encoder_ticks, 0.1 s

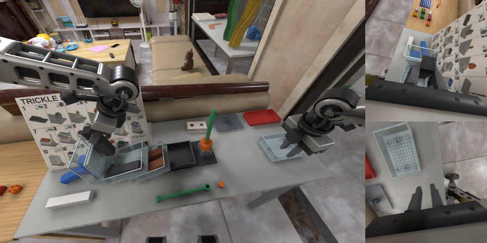R joints 98 80 -115 118 -101 75 -60, 350 -368 905, 1 -6 -100, -98 -18 0, 22. L joints 107 33 -120 113 -89 106 -7, 370 254 987, -9 64 -77, 99 14 0, 28. Torso joints 442. Base. Camera 119 -2 1314, 67 -2 -74, -3 -100 0
3161,2960,735,3392,901,2906,1360,22,3268,2425,683,3333,1039,3250,1969,28,442,0,0,2048

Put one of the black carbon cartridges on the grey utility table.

3169,2968,755,3419,943,2916,1368,22,3268,2424,683,3332,1038,3251,1969,0,442,0,0,2048
